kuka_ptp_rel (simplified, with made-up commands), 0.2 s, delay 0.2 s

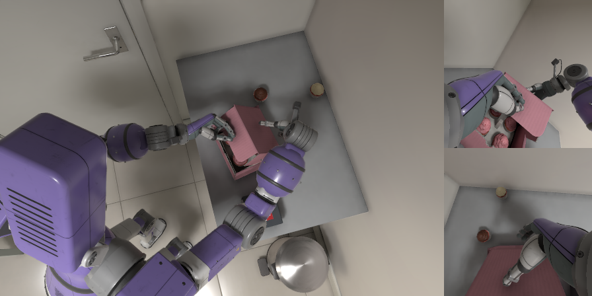R joints 67 12 -17 59 35 -90 70, 620 -129 156, -11 73 -68, 55 -52 -65, 90, tips 15 -6 125, 24 99 125, 6 99 126, -10 41 66. L joints 32 24 -40 115 11 -37 94, 483 -50 218, 24 -90 -36, -97 -24 -5, 0, tips 16 -42 124, 23 -52 125, 6 -49 124, -10 -41 61. Torso joints 499. Base. Camera 230 -224 1250, 20 16 -97, 63 -78 0

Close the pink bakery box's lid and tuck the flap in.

R: PTP_REL {A1 -0.88, A2 0.04, A3 0.02, A4 1.00, A5 -0.09, A6 0.01, A7 0.30}
R: GRIP(90.2)
L: PTP_REL {A1 -0.99, A2 -0.95, A3 0.62, A4 0.40, A5 -1.72, A6 -0.78, A7 0.31}
